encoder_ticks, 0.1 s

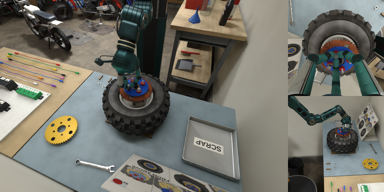R joints -6 28 84 -11 -73 -163, 598 29 220, 1 0 -100, -98 20 -1, 10, tips 0 -13 152, 11 6 152, -12 7 152. Torso joints 835. Base. Camera 964 174 615, -63 -13 -77, -22 98 1
1985,2370,2999,1918,1216,190,10,0,-13,152,11,6,152,-12,7,152,835,0,0,2048

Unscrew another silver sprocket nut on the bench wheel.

1960,2391,2962,1792,1168,392,12,0,-15,152,12,7,152,-13,8,152,835,0,0,2048
